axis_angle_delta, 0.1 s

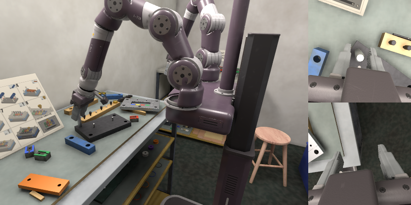R 337 -373 197, 29 1 -96, 1 -100 -1, 70. L 515 248 94, 41 4 -91, 13 -99 1, 34. Base. Camera -111 785 462, 40 -84 -36, -90 -44 3

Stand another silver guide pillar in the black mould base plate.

right position: 0.0 0.0 0.0; rotation: -0.13 0.98 0.18 0.1
left position: 0.0 0.1 0.1
